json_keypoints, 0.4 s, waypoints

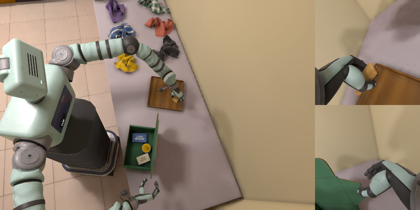R 518 -253 203, 17 85 -50, 98 -20 0, 36, tips 13 15 104, 18 64 105, 3 64 105. L 634 269 75, 0 0 -100, -91 42 0, 25, tips 13 -20 104, 18 -57 105, 3 -58 105. Base. Camera 456 -299 1180, 5 42 -91, 99 10 10
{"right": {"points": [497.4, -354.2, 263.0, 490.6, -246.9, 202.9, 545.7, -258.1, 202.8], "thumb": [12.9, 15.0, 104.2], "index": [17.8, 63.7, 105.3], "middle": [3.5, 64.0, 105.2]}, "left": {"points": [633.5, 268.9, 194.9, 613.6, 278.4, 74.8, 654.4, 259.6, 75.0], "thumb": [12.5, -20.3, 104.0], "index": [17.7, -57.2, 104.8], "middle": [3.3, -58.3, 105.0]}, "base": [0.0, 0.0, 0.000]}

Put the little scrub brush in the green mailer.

{"right": {"points": [496.5, -354.6, 263.1, 489.8, -247.1, 202.9, 545.4, -258.6, 202.9], "thumb": [12.9, 14.7, 104.1], "middle": [3.4, 64.6, 105.2]}, "left": {"points": [506.6, 179.2, 216.3, 493.1, 185.3, 96.3, 520.9, 173.7, 96.4], "thumb": [14.7, -44.6, 95.8], "index": [16.8, -41.1, 99.5], "middle": [3.7, -50.0, 101.5]}, "base": [0.0, -0.1, 0.000]}
